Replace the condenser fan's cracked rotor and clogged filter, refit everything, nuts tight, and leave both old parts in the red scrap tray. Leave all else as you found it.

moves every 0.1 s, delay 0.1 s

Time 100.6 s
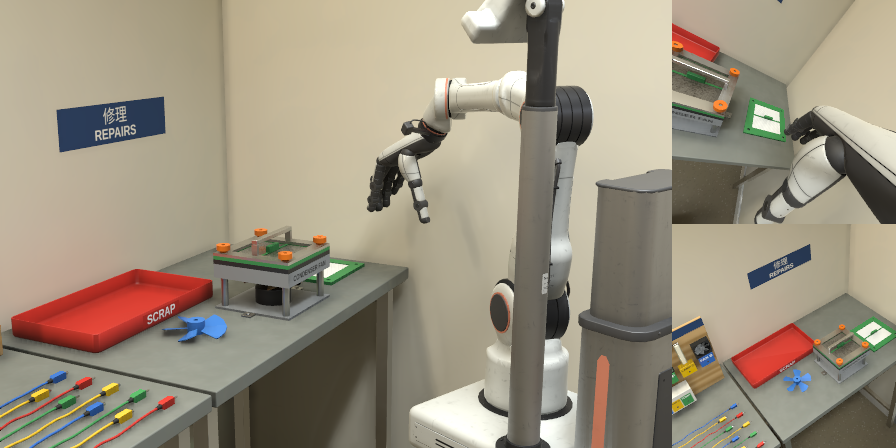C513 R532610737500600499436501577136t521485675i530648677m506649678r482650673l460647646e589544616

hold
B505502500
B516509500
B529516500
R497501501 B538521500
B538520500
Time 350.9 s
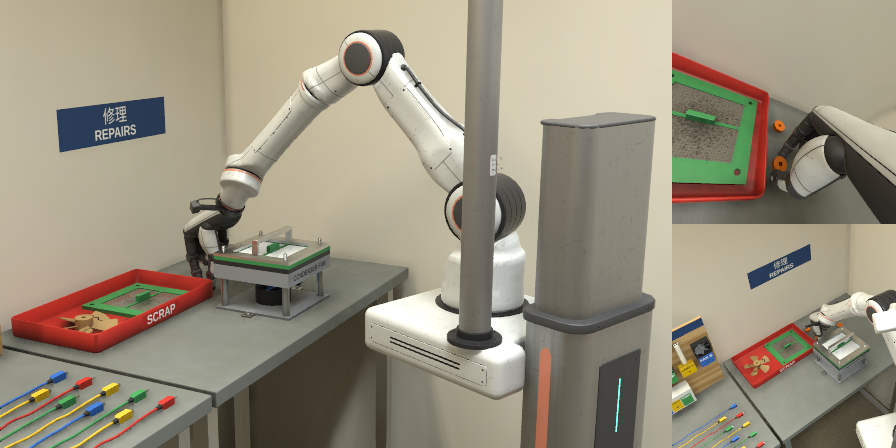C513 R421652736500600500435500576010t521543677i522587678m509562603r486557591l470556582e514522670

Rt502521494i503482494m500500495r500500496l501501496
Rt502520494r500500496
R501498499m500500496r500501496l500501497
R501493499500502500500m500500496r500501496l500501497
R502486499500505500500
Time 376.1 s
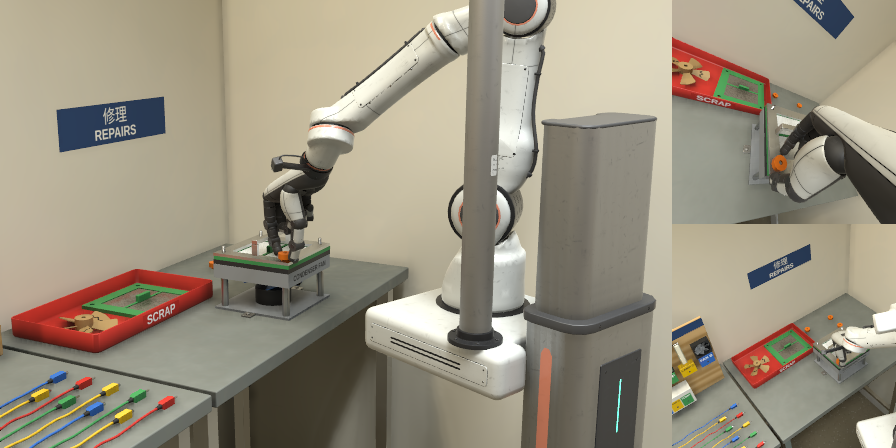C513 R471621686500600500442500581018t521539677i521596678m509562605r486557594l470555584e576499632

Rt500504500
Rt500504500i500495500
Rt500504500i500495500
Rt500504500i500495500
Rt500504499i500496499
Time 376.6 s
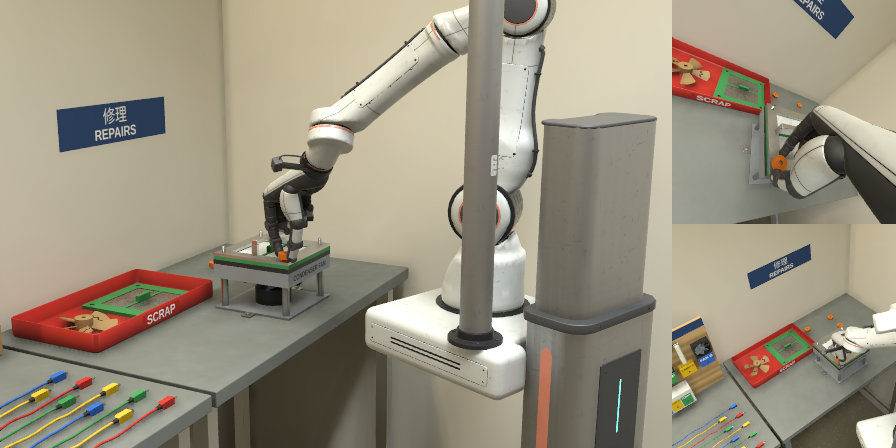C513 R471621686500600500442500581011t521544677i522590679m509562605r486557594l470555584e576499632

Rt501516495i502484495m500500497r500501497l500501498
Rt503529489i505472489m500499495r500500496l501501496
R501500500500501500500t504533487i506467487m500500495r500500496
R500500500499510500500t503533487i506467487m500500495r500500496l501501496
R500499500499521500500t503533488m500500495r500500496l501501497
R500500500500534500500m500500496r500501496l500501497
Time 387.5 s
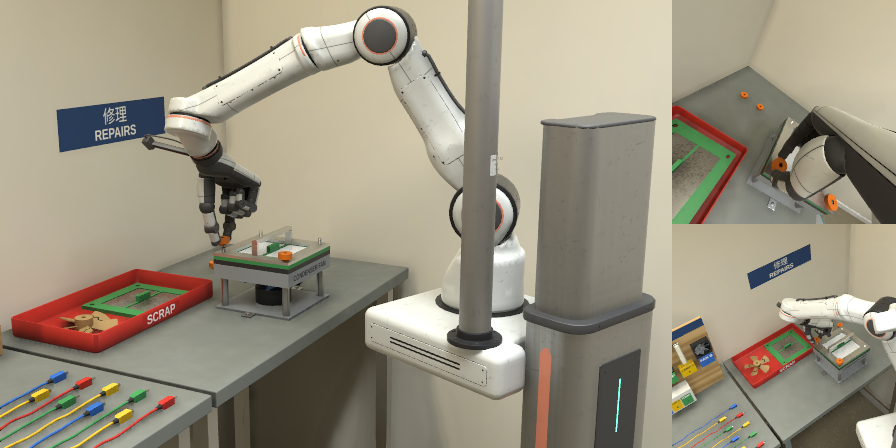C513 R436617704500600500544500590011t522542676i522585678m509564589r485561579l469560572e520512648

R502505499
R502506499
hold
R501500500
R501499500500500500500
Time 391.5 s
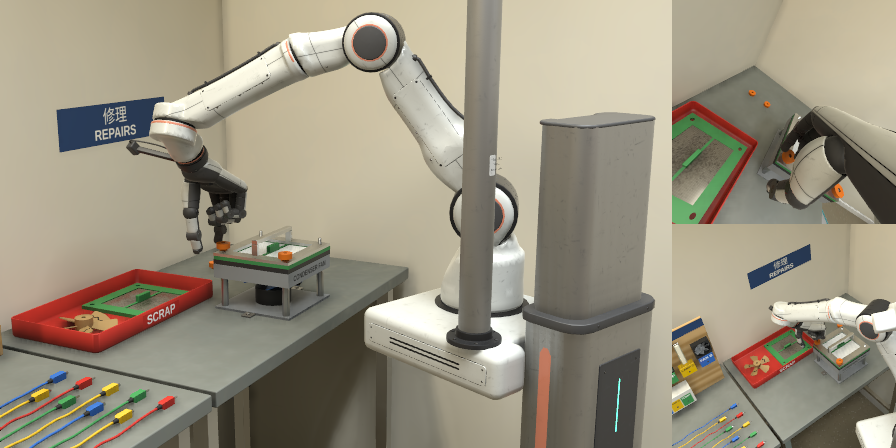C513 R432618698499600500543500590038t521526676i522610678m509562605r486557594l470555585e517513646

R518501484
R507500480i499496500
R499500479i499494499
R490500482i500492499
R483500488i502490499
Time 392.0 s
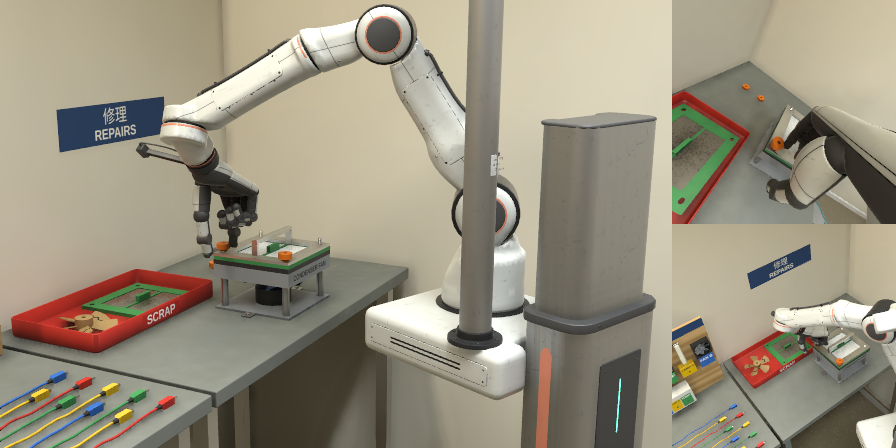C513 R435619690500600500545500589040t521526676i519613678m509562605r486557594l470555585e519512643

R479499498i503491499
R479499509i503493500
R487499516
R496499519i500502500
R505499518i499504500
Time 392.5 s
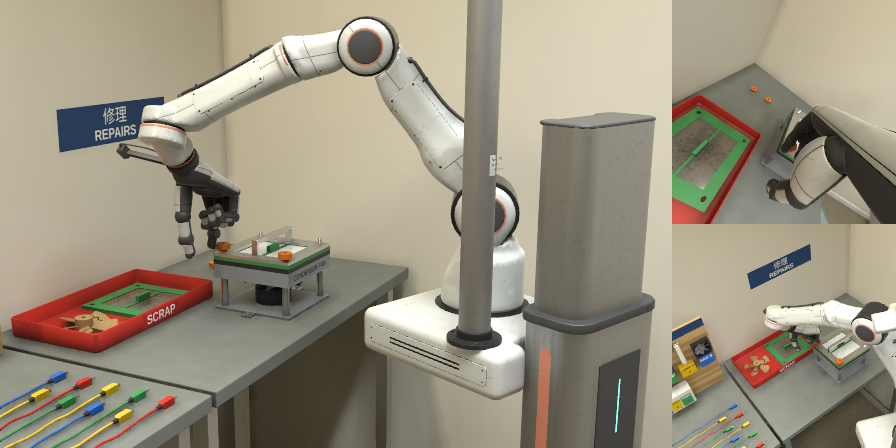C513 R427619694500600500545500590035t521526676i522603678m509562605r486557594l470555585e512516645

R512499515
R519499508i499505501
R523499501i498506501
R523500491i498505501
R518501484i498500500
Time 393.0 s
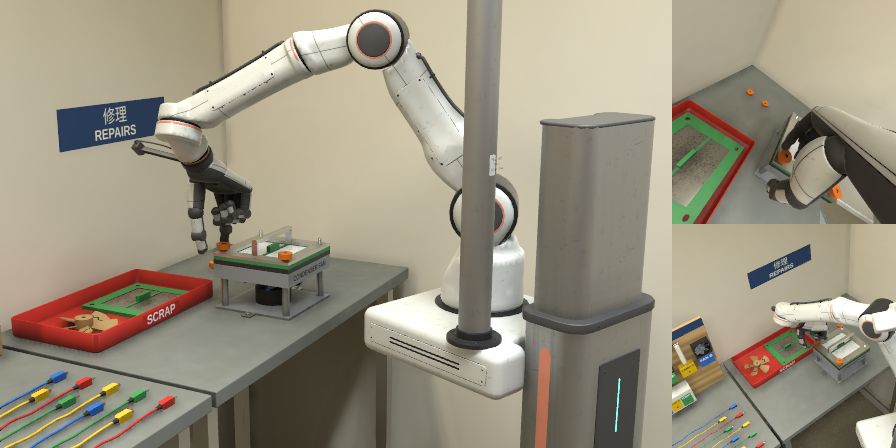C513 R435619698499600500544500590039t521526676i521612678m509562605r486557594l470555585e519512646

R507500480i499497500
R499500479i499494499
R490500482i501492499
R483500487i502490499
R479499497i503491500
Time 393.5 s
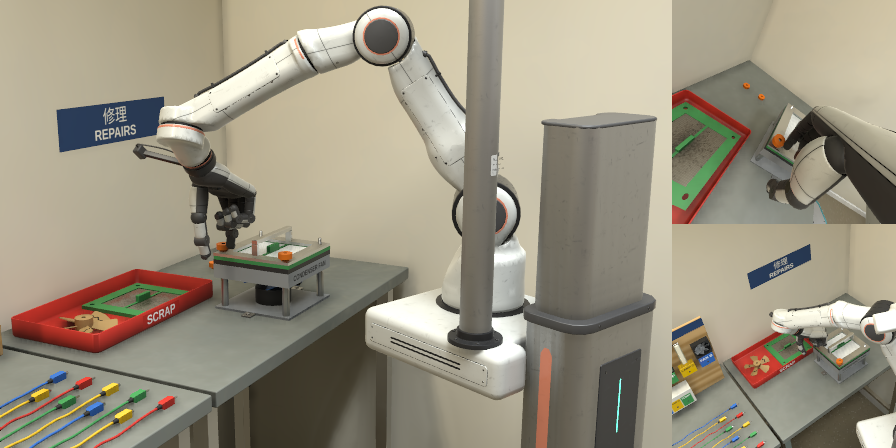C513 R435619689500600500545500589039t521526676i519611678m509562605r486557594l470555585e519512643

R479499508i503493500
R486499517
R495499519i500501500
R505499518i499504500
R513499515
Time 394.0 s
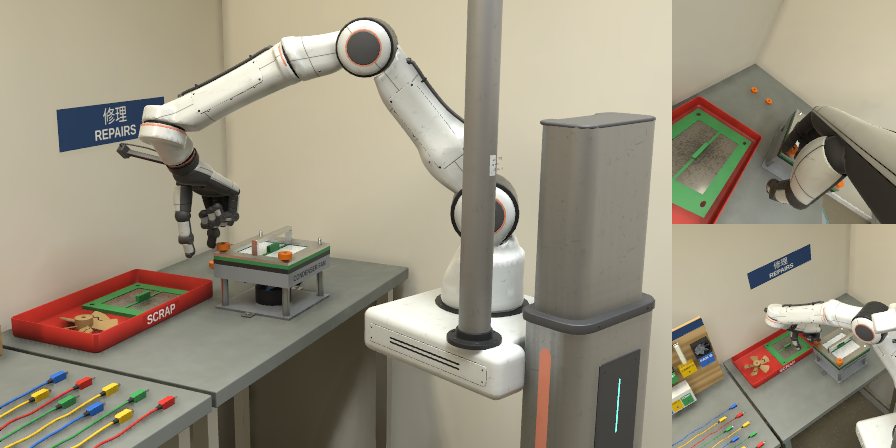C513 R427619696500600500544500590035t521526676i522603677m509562605r486557594l470555585e512516646

R519499508
R522500500i499506501
R522500491i498504501
R518501484
R508500479
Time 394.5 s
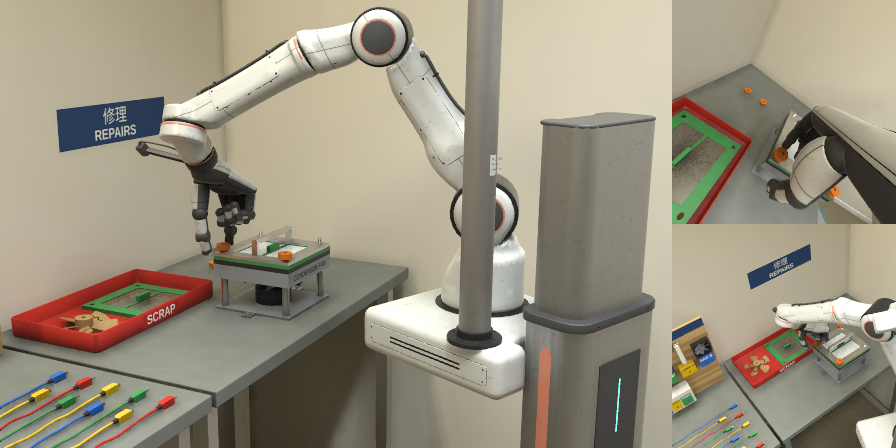C513 R436619697499600500544500590040t521526676i521613679m509562605r486557594l470555585e518512646

R499500478i499494499
R490500482i500492499
R483500488i501490499
R479500497i502491499
R478499508i502493500
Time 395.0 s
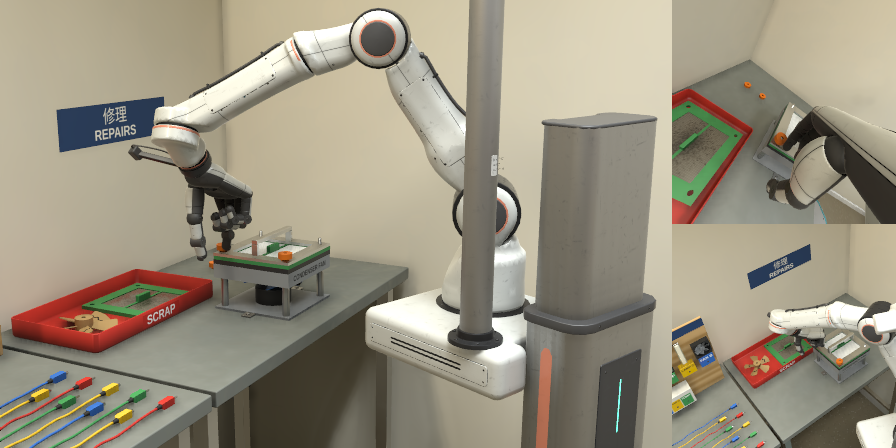C513 R431619688500600500545500589036t521526676i520605677m509561605r486557594l470555585e515514643

R486499516i502498500
R496499519i501501500
R505499518i500503500
R512499515i499504501
R519499508i499506501
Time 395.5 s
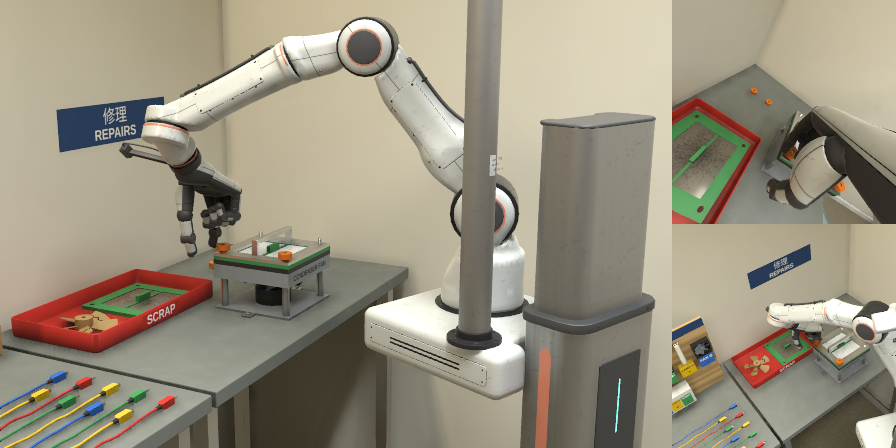C513 R428619697500600500544500590034t521526676i522602677m509562605r486557594l470555585e512516646

R522500501i498507501
R517501497
hold
hold
Ri500497500
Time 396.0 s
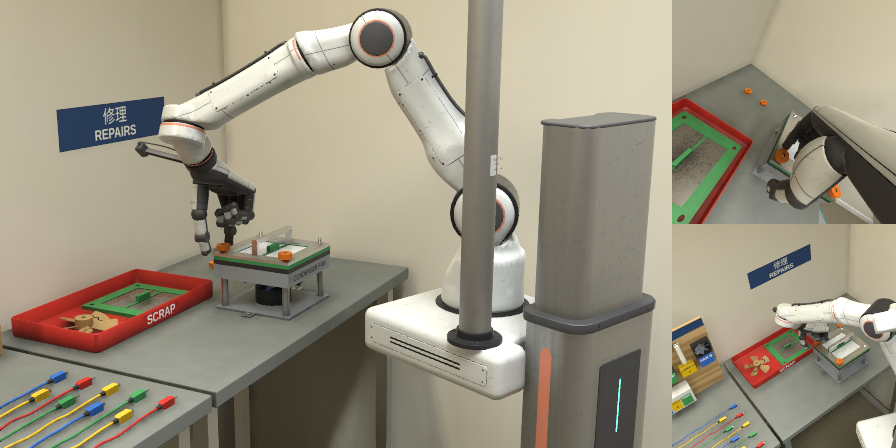C513 R434619698499600500544500590039t521526676i521612678m509562605r486557594l470555585e518513646

R502499498i500496500
R507500492i500495500
R511500485i500494499
R507500479i500492499
R499500478
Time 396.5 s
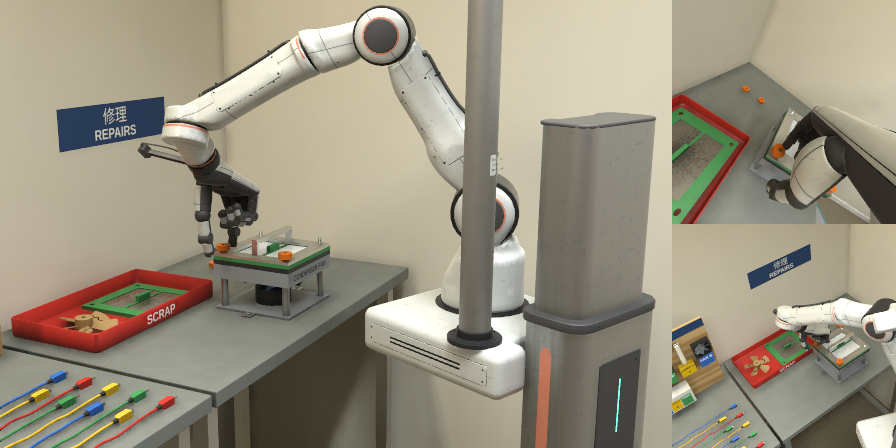C513 R437619695500600500544500590039t521526676i520612678m509562605r486557594l470555585e519512645

R489500482i501490499
R483500488i502490499
R480499497i502493500
R483499504i502497500
R489499502i500503501
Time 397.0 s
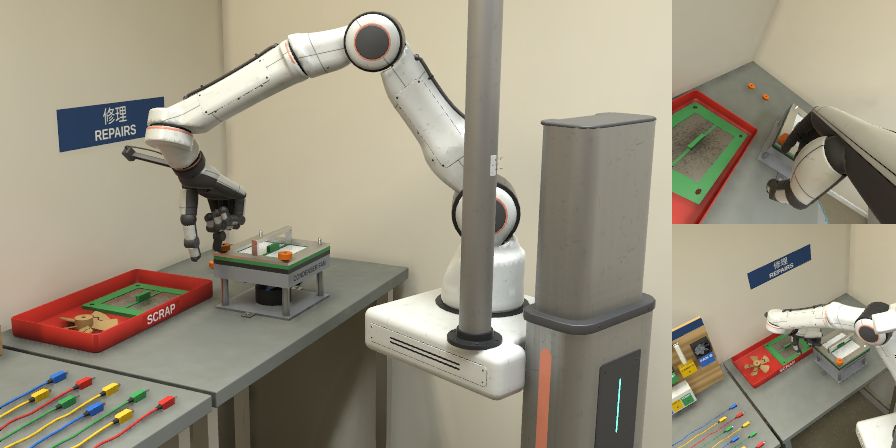C513 R429620689500600500545500589034t521526676i522602678m509561605r486557594l470555585e514515644

R493498499i499505500
R492498508
R492499522i500502500
R503499529
R517499527
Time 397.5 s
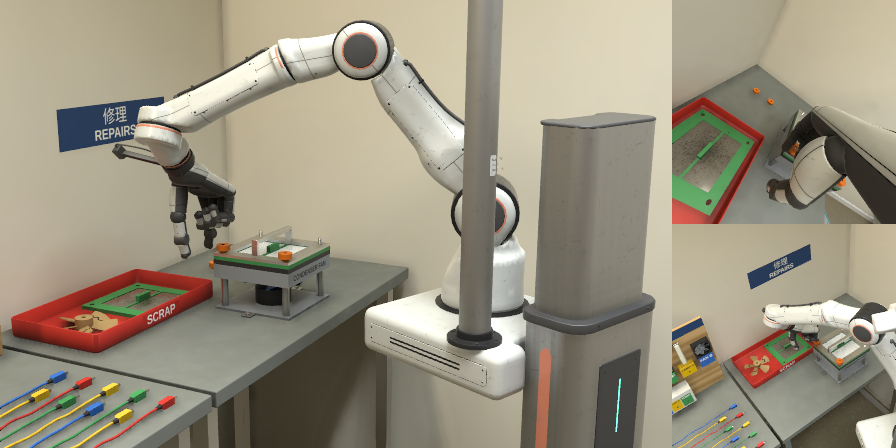C513 R425620697500600500544500590037t521526676i522607678m509562605r486557594l470555585e510518647

R529498519
R534500510501497500500
R523500504501481500500
R510499501501463500500
R503498500501455500500
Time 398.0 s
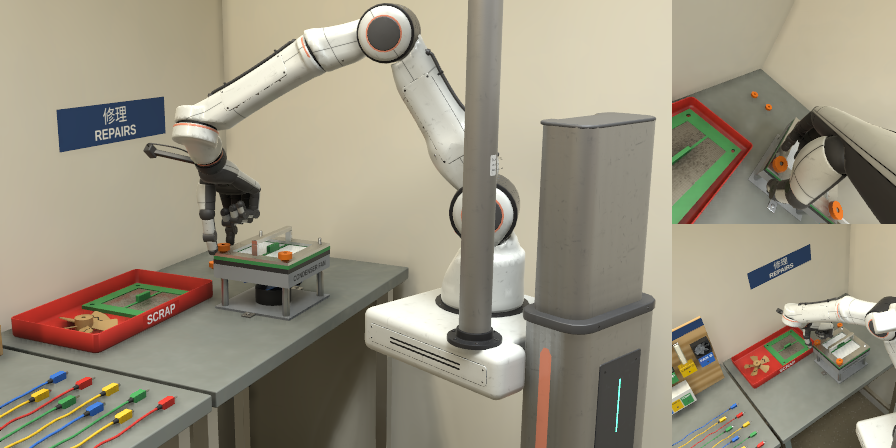C513 R437620703500600500518500598037t521526676i522607678m509562605r486557594l470555585e526508646

R502499499501457500500
R502499499500473501500
R501498499500490501500
hold
hold
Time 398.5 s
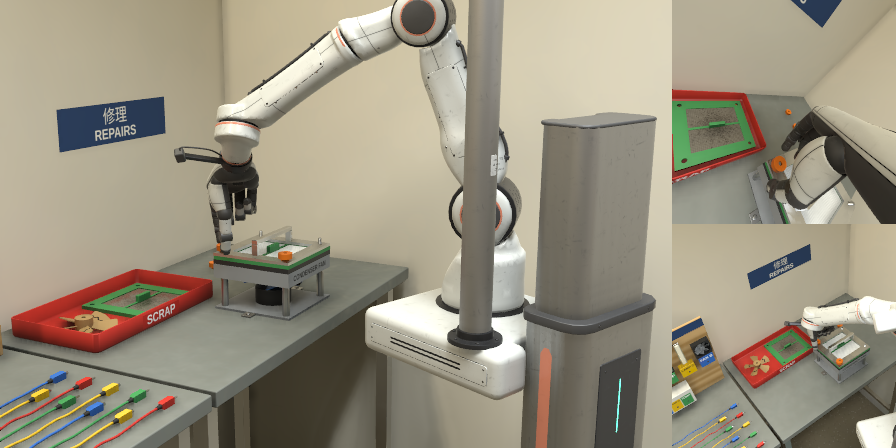C513 R437620703500600500476500597037t521526676i522607678m509562605r486557594l470555585e536504645

R502501500500481500500t501503500i500498500
R503501500500464500500t501505500i500496500
R504499500500468501500t500505500i499496500
R502498500500478501500t500504500i500496500
R501499500500482501500t500504500i500495500
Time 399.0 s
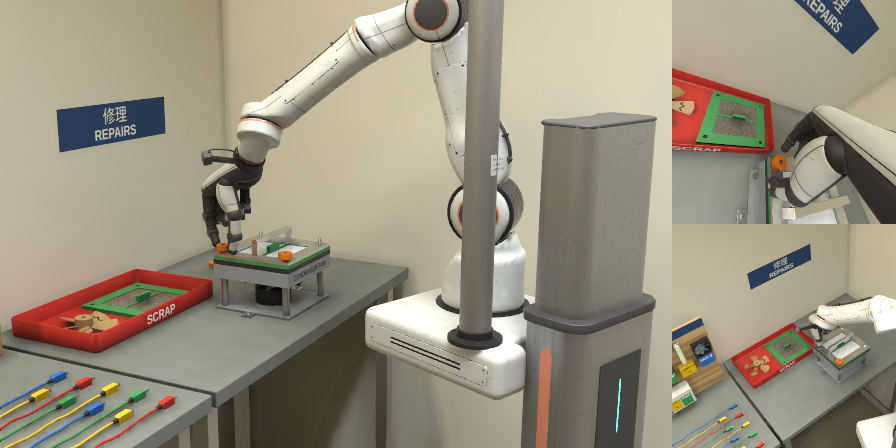C513 R437621702501600500437501577030t522531676i521603678m509562605r486557594l470555585e543502645

R501499500500483501500t500504500i500495500
R502499500500484501500t500504500i500495500
R502499500500485501500t500504500i500495500
R501499501499486501500i500495500
R501499500499487500500t500504500i500495500
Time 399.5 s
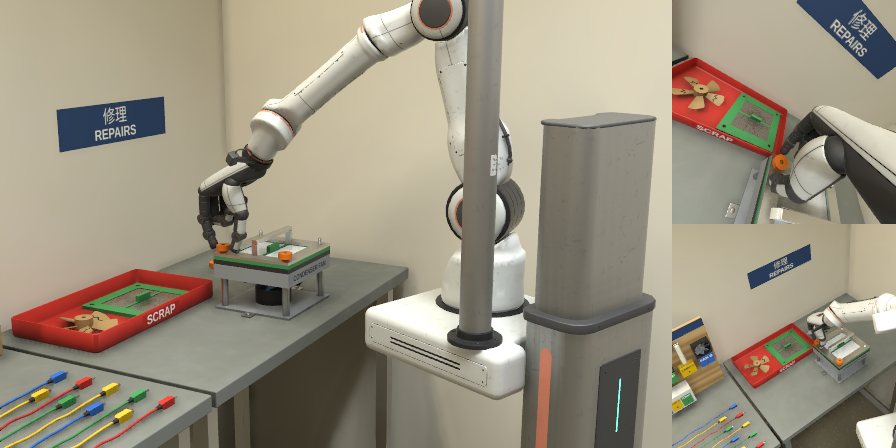C513 R437621702500600500417500555021t522537677i522596678m509562605r486557594l470555585e546501647

R501499501500487500500t500504500i500495500
R501499500500487501500t500504500i500495500
R501499500500487501500t500504500i500495500
R502499499499487500500t499504500i499499500
R502500500499486500500t499504500
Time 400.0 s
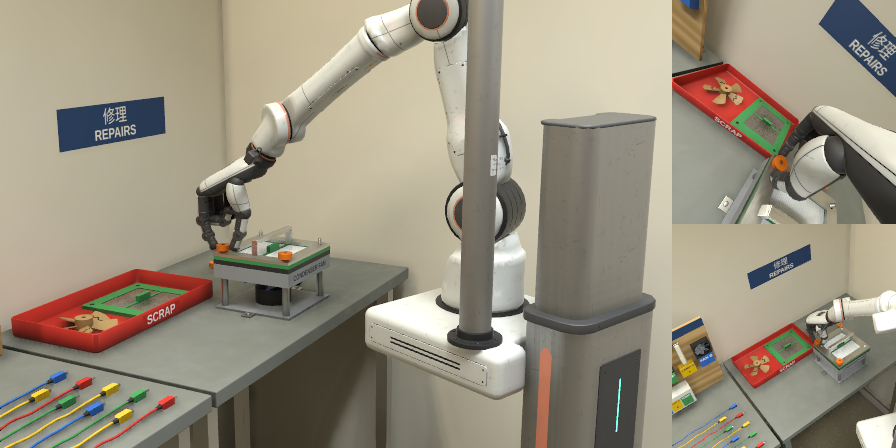C513 R437621702501600500406500533013t522542677i522592679m509562605r486557594l470555585e545502649

R501500500500483500500t500504500
R501500500500481500500t500504500
R501500499499480501500t500501500
R502499500499479501500t501511497i502485496m500500498r500500498l500500498
R502500500500473500500t502523492i504473491m500500495r500500496l501500496
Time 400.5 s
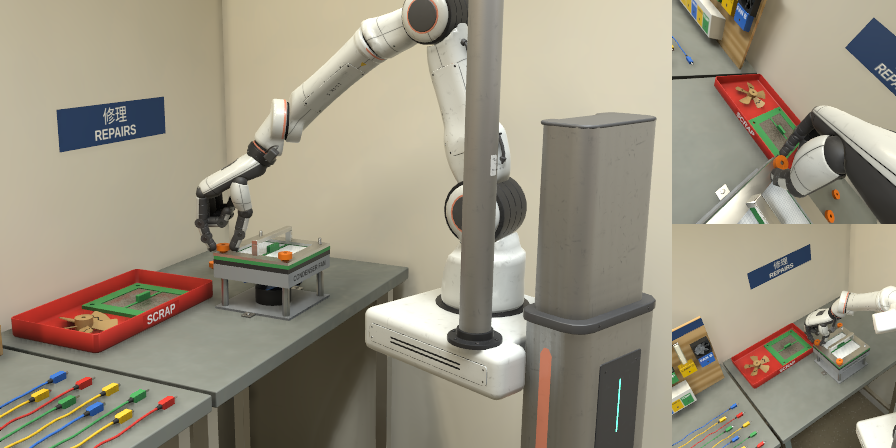C513 R437621702500600500400500502011t522545677i521593679m509562605r486557594l470555585e543503653

R502500500500465500500t503534487i506464486r500500496
R502499500499471500500m500500495r500500496l501501496
R502499501499486500500m500500496r500500496l501501496
Ri506467487m500500496r500500496
Rm500500496r500501496l501501497
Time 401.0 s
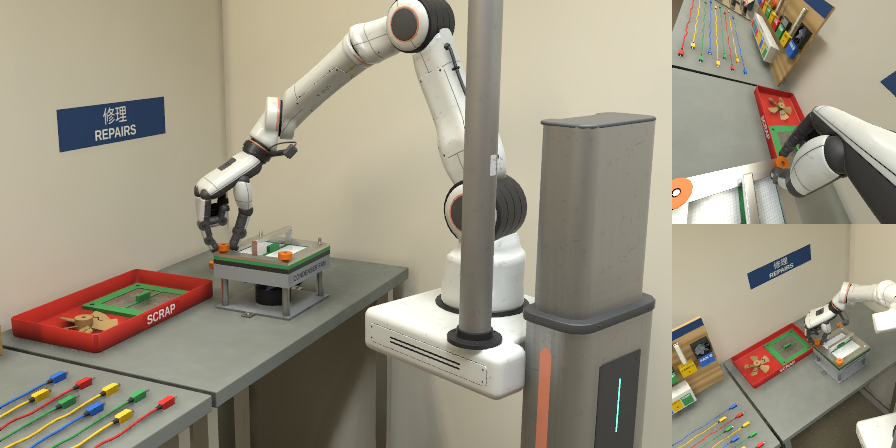C513 R438621702499600500408500461007t523547676i522589678m509562598r486557587l470556578e536507661

Rm500500496r500501496l500501497
R501499501m500500496r500501496l500501497
Rm500500496r499501496l500501497
Rt501533487m500501496
hold
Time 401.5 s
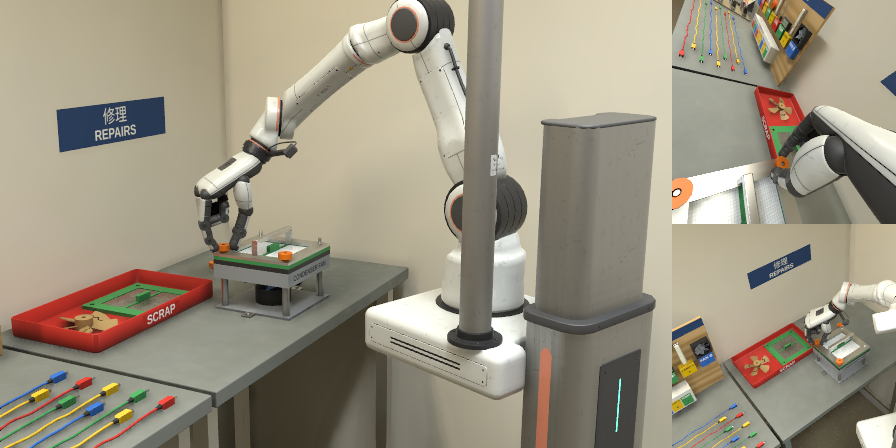C513 R438621702500600500408499462007t523547676i522588678m509563591r486558581l470558573e536507661

Rm500501498r500502499l500501499
R501499501500507500500
R501499501500518500500
R501499501501525500500r499502499
R501499501501526500500
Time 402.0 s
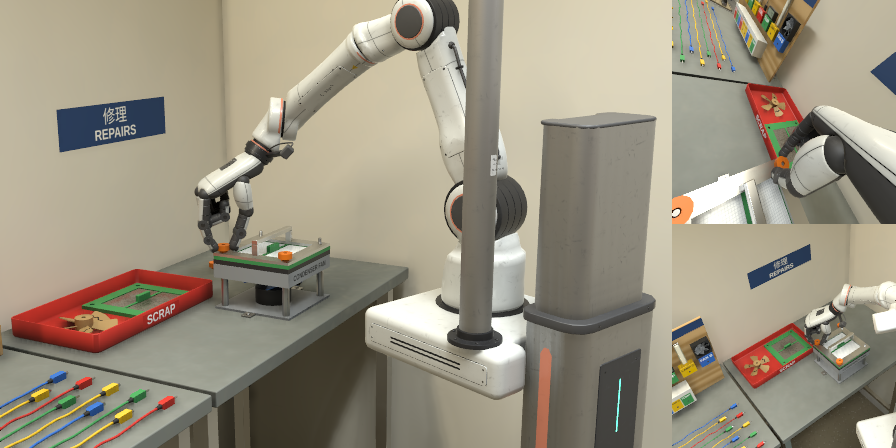C513 R438621702500600499401500483007t522547676i522589678m509564589r486560580l469559573e539505657

R501499502501525500500
R501499502501525500500
R502499502501521500500
R502499502501515500500
R502499502501513499500
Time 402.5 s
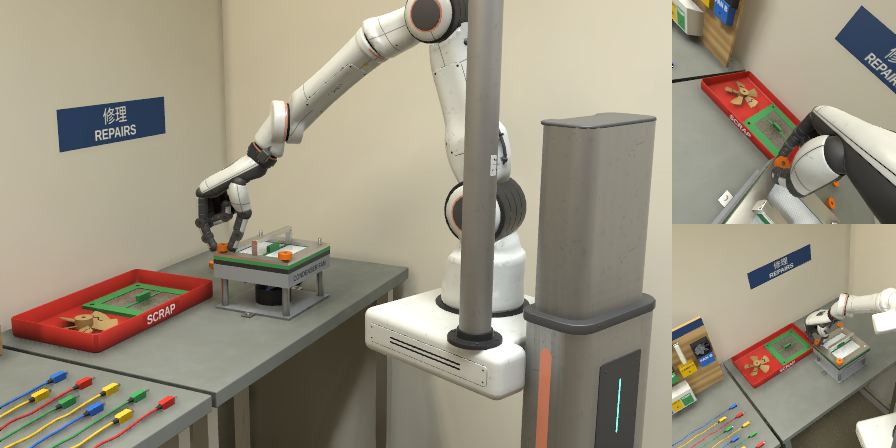C513 R437621702500600499402500522007t522547676i522589678m509564589r485561580l469559573e544502651

R502499502501513499500
R502499502501513500500
R503499502501513500500
R503499502501513499500
R503499502501512499500
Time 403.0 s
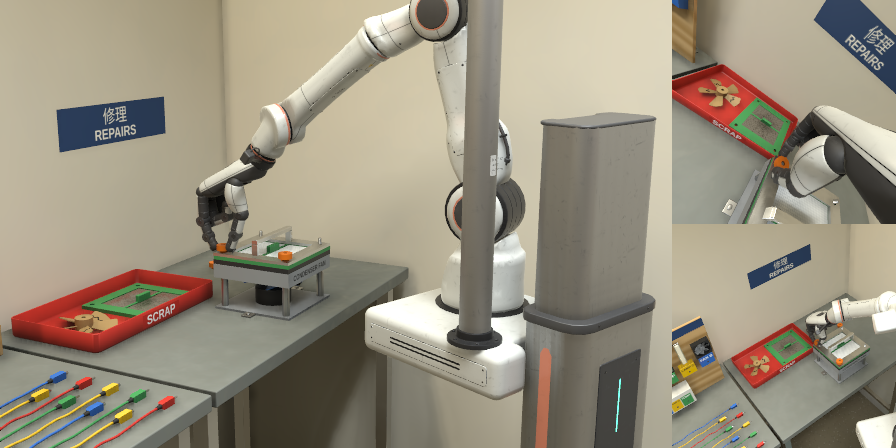C513 R437621702499600499412500547007t522547676i522589678m509564589r485561580l469559573e545501648

R503499502501512499500
R503499502501513499500
R503499502501513499500
R503499502501513499500
R504499502501513499500
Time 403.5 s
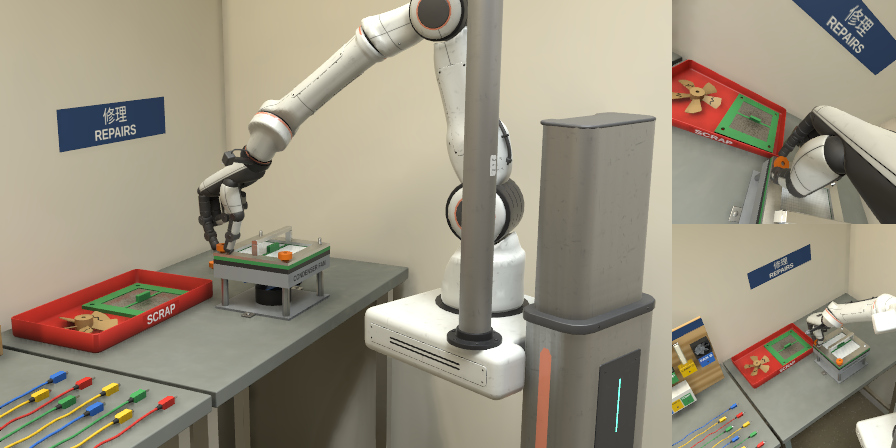C513 R437621702499600499424500565007t522547676i522589678m509564589r485561580l469559573e545501646

R504499502500513499500
R504499502500516499500
R504499502500525499500
R504498502501532499500
R504498502501534499500
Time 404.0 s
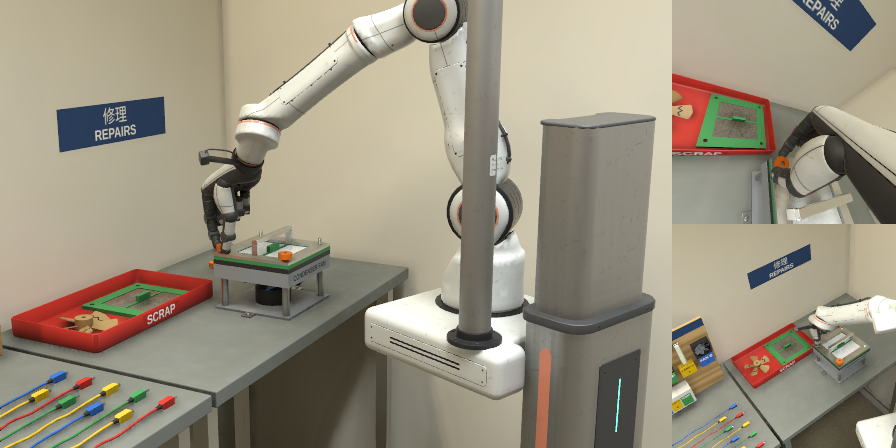C513 R436621702499600499457500590007t522547676i522589678m509564589r485561580l469559573e540502645

R504498501501530499500
R504498501500528498500
R504498501500527498500
R505498500500527498500
R505498500500527499500
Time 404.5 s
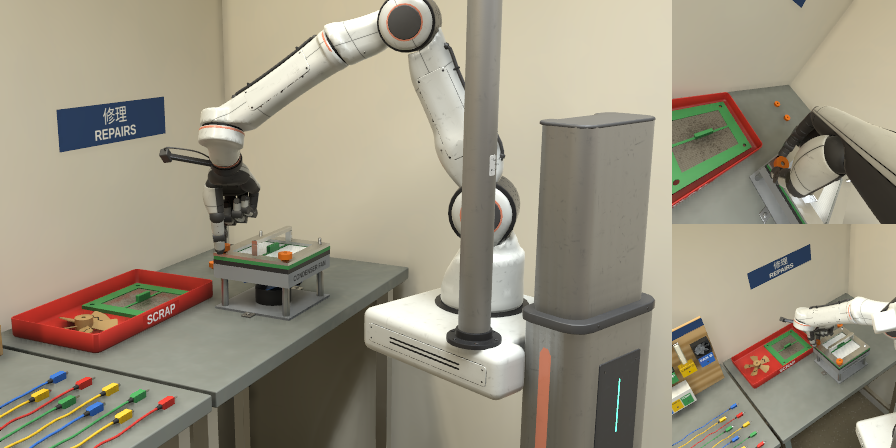C513 R436621703499600500504500600008t523547676i523589678m509564589r485561580l469559573e531506646

R504498499500527499500
R504498499499526498500
R504498499499526499500
R505498498499527499500
R505498498499527499500
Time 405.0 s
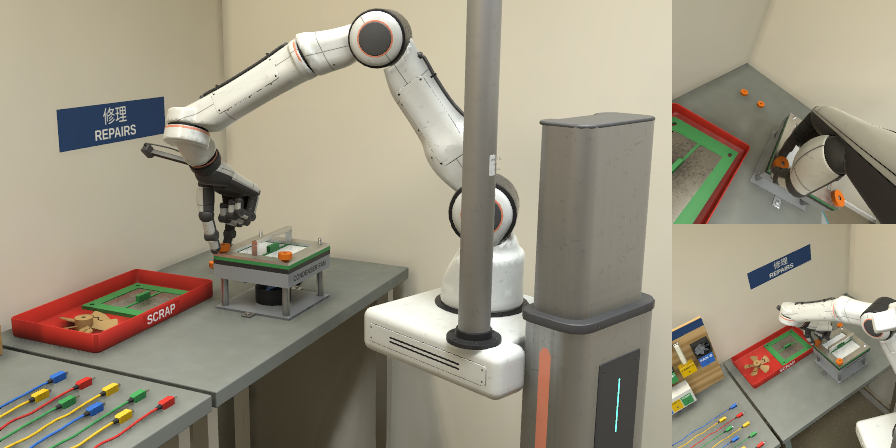C513 R436621703499600501551500586008t523547676i523589678m509564589r485561580l469559573e518513648

R504498497499527499500
R504498497499522499500
R504498497499512499500
hold
hold
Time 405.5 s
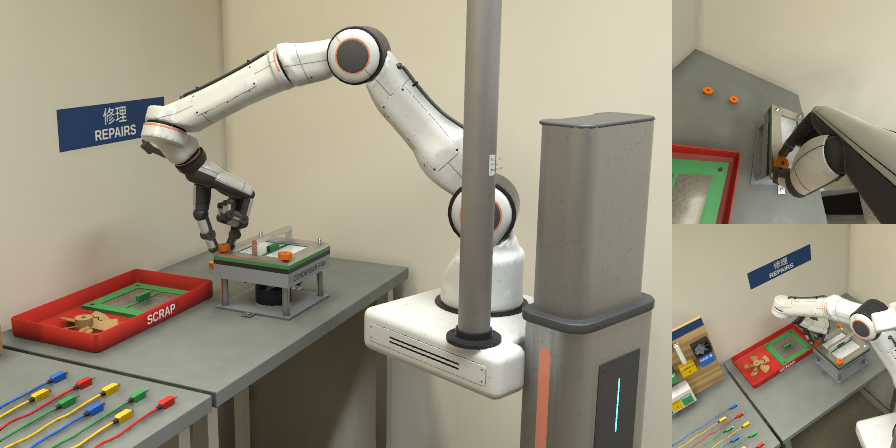C513 R436621703500600501577500563008t523547676i523589678m509564589r485561580l469559573e509520652

R504497496t500525491i503475491
Rt500509498i501491498
Rt500499500i500501500
Rt499499500
R503497497t499499499i500501499
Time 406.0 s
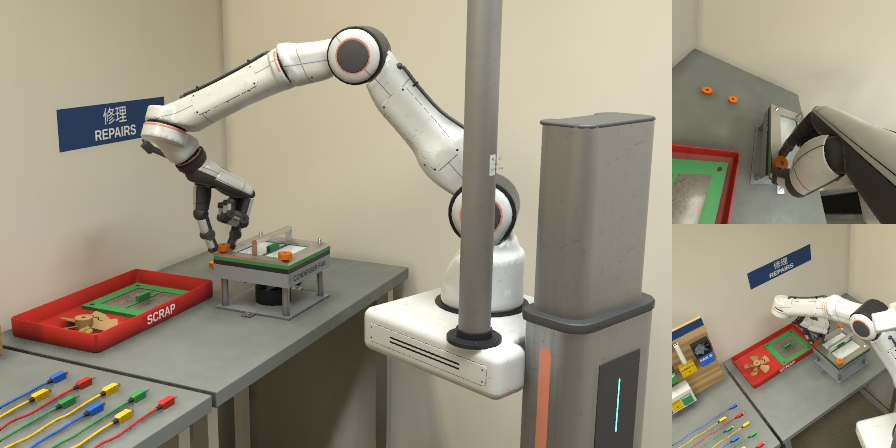C513 R437621703500600500577500563012t525545677i523592679m509564589r485561580l469559573e509520652

Rt499498499i500501499
R502497500t498494500i500504500m500499502r500499502l500499502
R501495501t497487500i499510500m500499508r500498506l500500504
R501487503500499500500i499512500m500499508r500498505l500498504
R500482506500496500500i499506500m500500509r500498509l501498508
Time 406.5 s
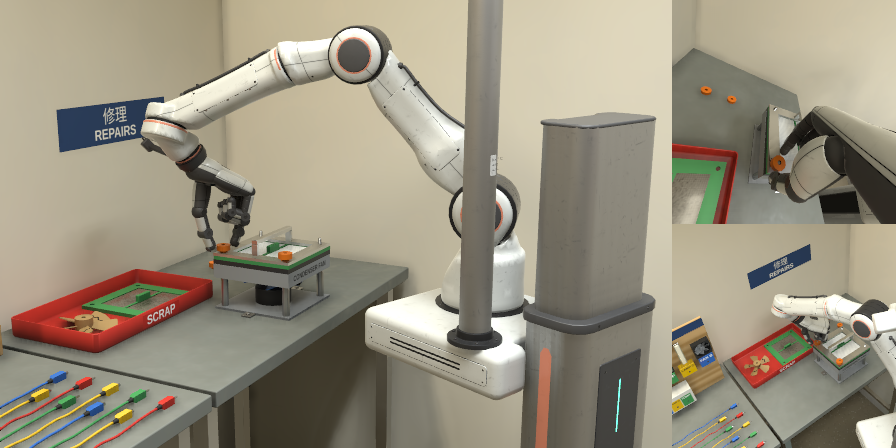C513 R437619702500600500577500563024t522535676i522599678m509562594r485559584l468559575e509520651

R498486517500493500500m499500508l501498506
R496497528500492500500i500498500m499500507r500499506l501500504
R494509539500490500500m500500503r500500503l501500502
R492516546500487500500m500500502r500500503l501500502
R491520549501485501500
